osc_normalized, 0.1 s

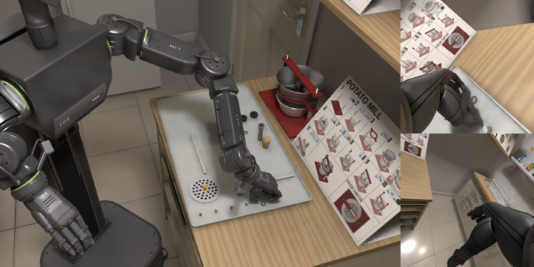R 401 -300 318, 0 0 -100, 100 0 0, 81, tips 13 -10 103, 18 89 104, 3 90 105, -11 90 102, -24 88 86. L 623 188 18, 0 0 -100, -83 -56 0, 16, tips 14 -19 90, 14 -59 92, 5 -37 62, -9 -34 56, -18 -33 50. Base. Camera 848 -521 1012, -38 60 -70, 84 54 0

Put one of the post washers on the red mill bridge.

[0.000, 0.000, 0.000, 0.000, 0.000, 0.000, -1.00, 0.000, 0.000, 0.000, 0.000, 0.000, 0.000, 0.000, 0.000, 0.000, 0.000, 0.000, 0.000, 0.000, 0.000, 0.000, 0.002, 0.001, -0.011, 0.000, 0.000, 0.000, 0.63, 0.000, 0.000, 0.000, 0.001, -0.014, 0.002, 0.000, 0.000, 0.000, 0.000, 0.006, -0.001, 0.000, 0.000, 0.000, 0.000, 0.000, 0.000]
